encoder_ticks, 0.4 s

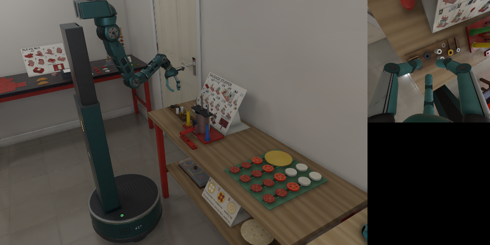R joints -14 13 104 -2 -80 148, 511 52 157, 11 -35 -93, -79 -60 13, 36, tips 0 -26 152, 23 13 152, -22 13 153. Torso joints 782. Base. Camera -345 -1714 906, 40 79 -46, 88 -48 -5
1884,2197,3237,2027,1136,3736,36,0,-26,152,23,13,152,-22,13,153,782,0,0,2048

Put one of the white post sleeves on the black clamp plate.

2066,2167,3161,2130,1258,3882,36,0,-26,152,23,13,152,-22,13,153,782,0,0,2048
